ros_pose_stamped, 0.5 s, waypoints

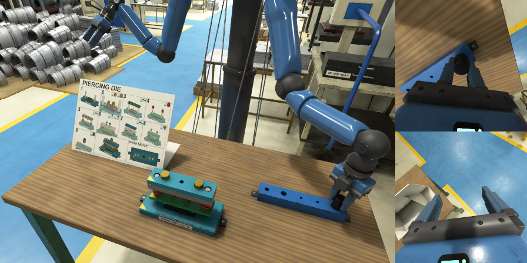R 403 -530 353, 70 -16 -69, -23 -97 0, 94. L 310 649 71, 0 0 -100, 37 93 0, 31. Base. Camera 960 608 650, -63 -52 -57, -65 76 3
right_pose: {position: {x: 0.4032, y: -0.5298, z: 0.3530}, orientation: {x: 0.915, y: -0.105, z: 0.388, w: 0.044}}
right_gripper: {position: 0.0940}
left_pose: {position: {x: 0.3101, y: 0.6488, z: 0.0705}, orientation: {x: -0.191, y: -0.982, z: -0.001, w: 0.002}}
left_gripper: {position: 0.0313}
base: {forward: 0.0000, left: 0.0000, turn_left: 0.000}

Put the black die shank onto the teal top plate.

right_pose: {position: {x: 0.4035, y: -0.5302, z: 0.3530}, orientation: {x: 0.915, y: -0.105, z: 0.388, w: 0.044}}
left_pose: {position: {x: 0.3471, y: 0.6670, z: 0.1605}, orientation: {x: -0.197, y: -0.980, z: 0.001, w: -0.002}}
left_gripper: {position: 0.0000}
base: {forward: 0.0000, left: 0.0000, turn_left: 0.001}
